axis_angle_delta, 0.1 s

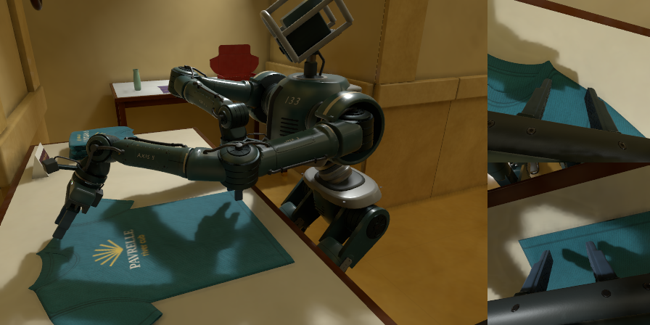R 304 84 42, 0 -1 -100, 3 100 -1, 50. L 729 78 36, 57 -1 -82, -2 -100 0, 50. Base. Camera 623 878 465, -37 -85 -37, -92 40 -1

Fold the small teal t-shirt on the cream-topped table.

right position: -0.1 0.1 -1.4; rotation: 0.85 -0.05 0.52 0.1
left position: 0.1 -0.1 -0.5; rotation: -0.61 0.26 -0.75 0.7
